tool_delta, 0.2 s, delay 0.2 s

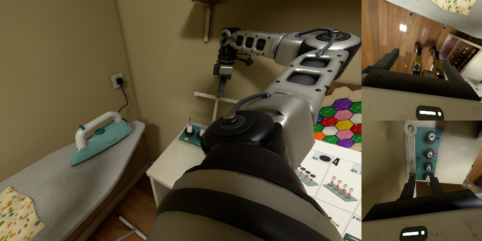R 181 248 572, 1 100 0, -20 0 -98, 37. L -334 225 -98, 0 100 0, 41 0 91, 110. Base. Head -66 35. Camera 535, 0 58 81, 100 0 0

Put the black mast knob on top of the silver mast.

R509533501501500467500 L500500500 B500500500 E501500
